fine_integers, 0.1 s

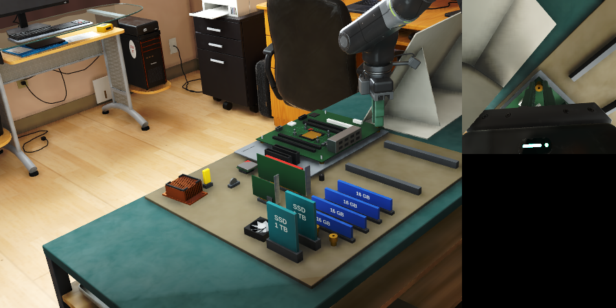R 600 -233 48, 0 0 -100, -76 65 0, 15. Base. Camera -230 970 670, 69 -58 -43, -68 -73 -10
60042,-23303,4803,13089,-28516,-51,1451,0,0,0

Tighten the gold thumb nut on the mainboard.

60103,-23244,4813,14689,-27717,-66,2951,4,6,3
